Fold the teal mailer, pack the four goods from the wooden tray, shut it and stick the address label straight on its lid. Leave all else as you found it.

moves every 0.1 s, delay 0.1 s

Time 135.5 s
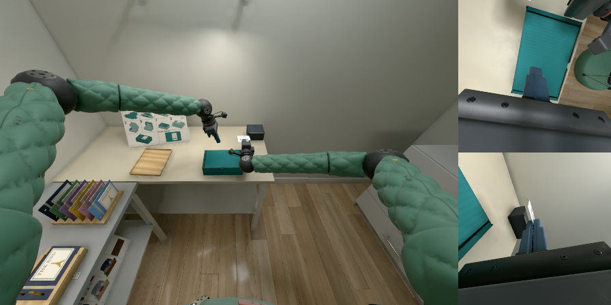C543 R519648437500510599500401510000e629597337 L484642427531595501502500400000e377541350 E500542

R460498459499499500500e476515508
R463500460e476515507
R464501460499500500500e473516507
R472507469499500500500e477517504
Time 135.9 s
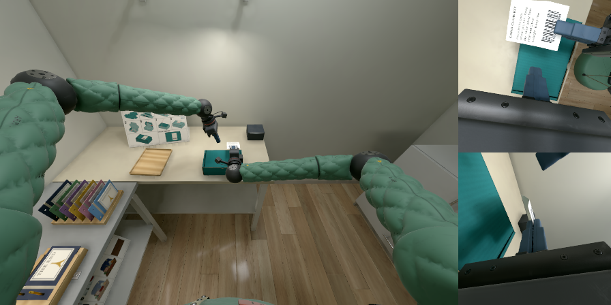C543 R503648420499512599500401512000e621602340 L484642427531595501502500400000e377541350 E500542

R481513480e482515502
R491516491499500500500
R497515497
R501509500
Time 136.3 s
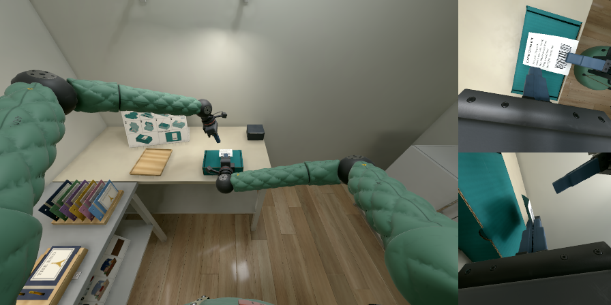C543 R494653411499514599500401514000e614608341 L484642427531595501502500400000e377541350 E500542

hold
hold
R500498499
hold
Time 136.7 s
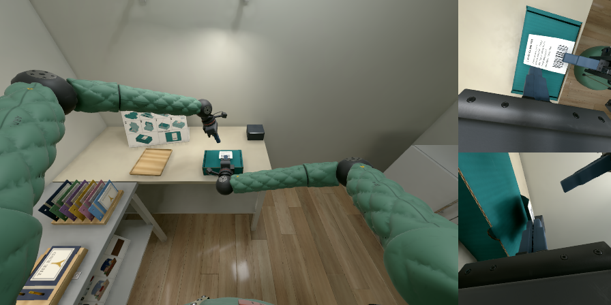C543 R494656411499514599500401514000e613610340 L484642427531595501502500400000e377541350 E500542

hold
hold
R501498499
hold
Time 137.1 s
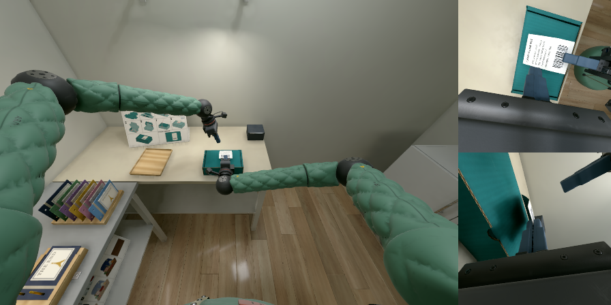C543 R494656411499514599500401514000e613610340 L484642427531595501502500400000e377541350 E500542

hold
R501499499
hold
R501501498 L504504500
R501504497 L510515502
R502508497 L514523503
R502509498499499500500 L515524504e522522511
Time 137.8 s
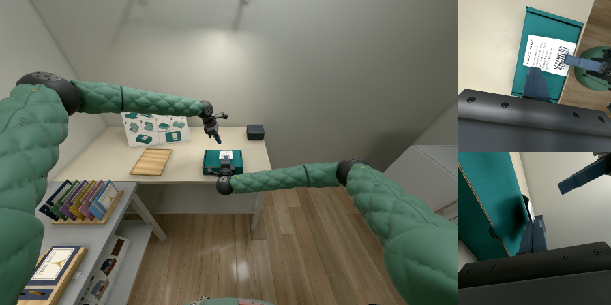C543 R494657411499514599500401514000e614610340 L486645427531595501502500400000e379543351 E500542

R502509498 L515525503e522521510
R502508497e497503500 L513525502e522523510
R502506497e497502500 L510524501e520524509
L506523501e517525507
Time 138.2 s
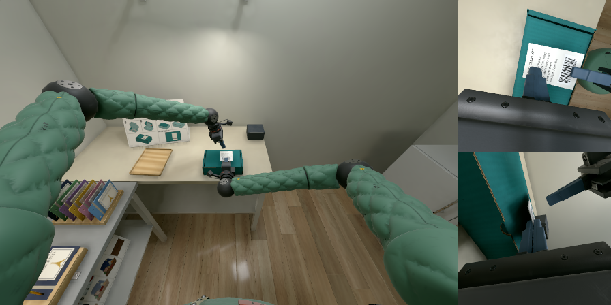C543 R495661410499515599499401515000e614612339 L491655429531595500502500400000e386549354 E500542

L503519500501501500500e513523505
L501515498e512519505
R500498499501500500514 L500508499e509513503
L500503499
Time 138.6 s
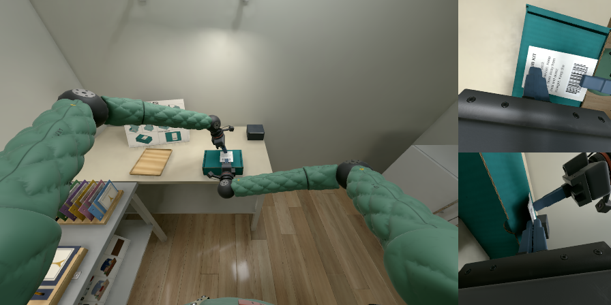C543 R495662410499515599499401515000e614612339 L493666429531595500501500400000e389555356 E500542

R500498498
hold
R500498493
R500498483
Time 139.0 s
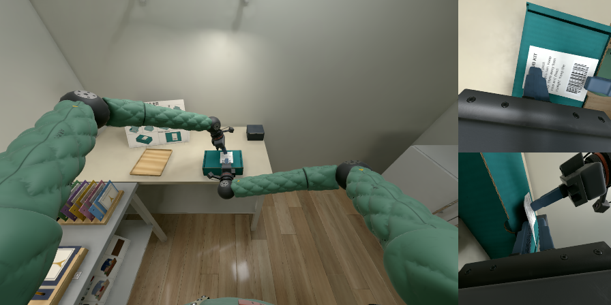C543 R495663410499514599499401514014e613612339 L493667430531595501501501400000e390556356 E500542

R501497472
R503496465e505506495
R511495467e512502494
R523493478e522495491
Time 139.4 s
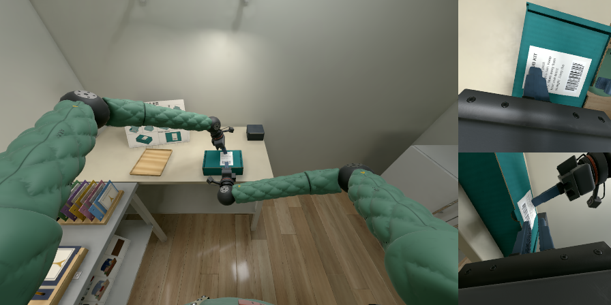C543 R496662400498514599499401514014e615614337 L493667430531595501501501400000e390556356 E500542

R534490489e530489488
R539489496e534485487
R539490499500500500540e534485486
R539489500500500500540e533484485
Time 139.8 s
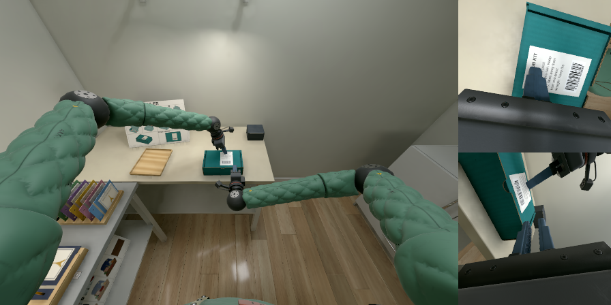C542 R508659394498514599499401514014e628610332 L493667430531595501501500400000e389556356 E500542

R540489500500500500540e533482484 L500496498500500500528
R538490500500500500540e531483483 L500487496
R534490499500500500534e527485484 L500483489
R526491499e521488487 L500487480
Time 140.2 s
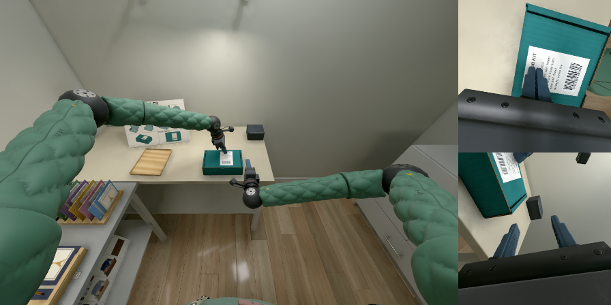C543 R525655394498515599500401515065e642602324 L493665429531595501501500400012e389555356 E500542

R516493499e512493492 L500494473
R507496499e504496498 L499498471
Re498500502 L498503476
L499509482
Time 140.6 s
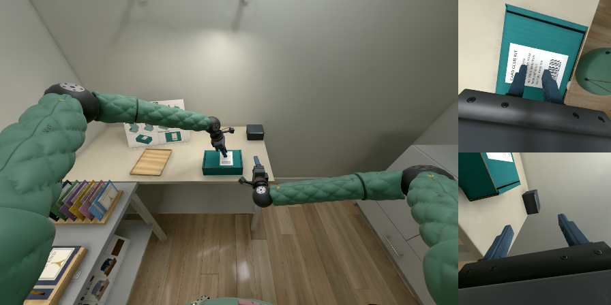C542 R532652394498515599500401515080e649599320 L493662420531595501501501400028e384550354 E500542

L500512488
R500499500 L500511494
L500506498
L499502499
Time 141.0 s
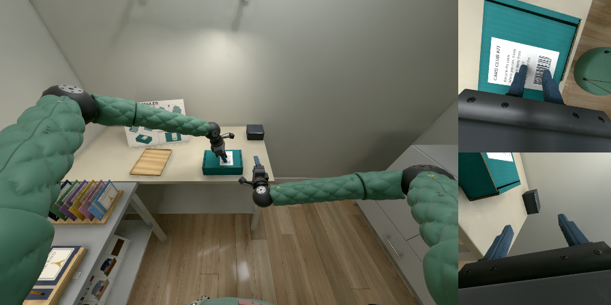C543 R533652394498515599500401515080e649598320 L493667415531595501501500400028e383552354 E500542

L499494499e504504502
Re497501502 L499482499e502495501
L495468500e496489498
L486460500e488486494
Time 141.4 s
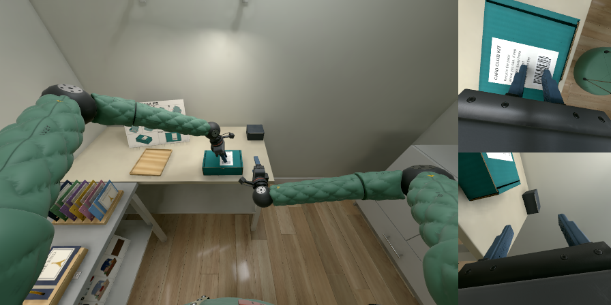C543 R533653394498515599500401515080e649599320 L493664415531595501501501400028e383550354 E500542

L475461501500500500540e481486490
L465470503500500500540e476492487
L458478504499500500540e474500486
L455481505499500500540e474500485
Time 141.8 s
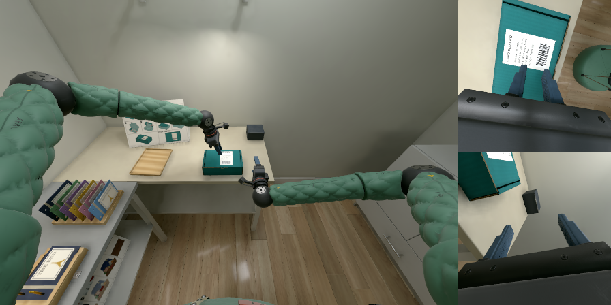C542 R533652394498515599500401515080e649599320 L484649416530595501501501400029e373541349 E500542

L457484504500500500529e477501486
L459484504e478503486
L466486502e483504489
L473489502e490502493
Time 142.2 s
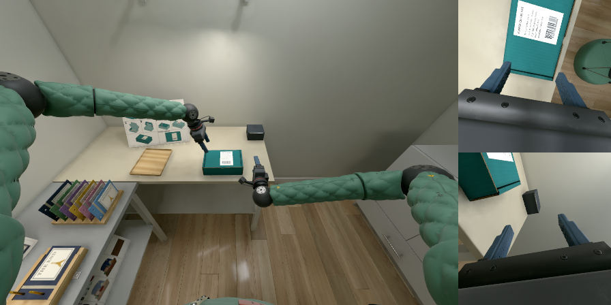C543 R533652394498515599500401515080e650599320 L466643418531595501502500400080e361539341 E500542

L484493501
hold
hold
hold
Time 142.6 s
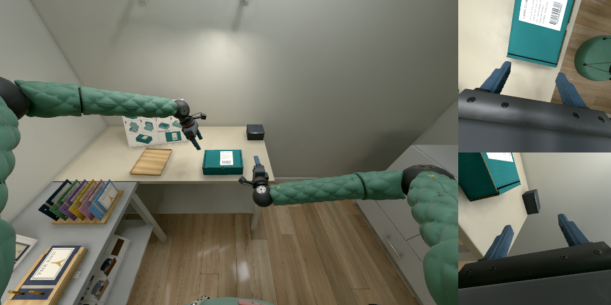C542 R533652394498515599500401515080e650598320 L459639419531595501501500400080e356538337 E500542

hold
hold
hold
hold
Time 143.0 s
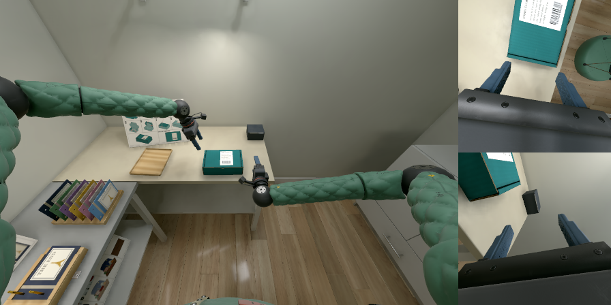C542 R533652394498515599500401515080e650598320 L459639419531595501501500400080e356538337 E500542

hold
hold
hold
hold
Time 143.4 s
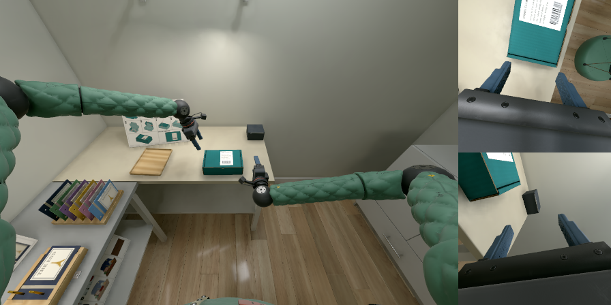C542 R533652394498515599500401515080e650598320 L459639419531595501502500400080e356538337 E500542

done
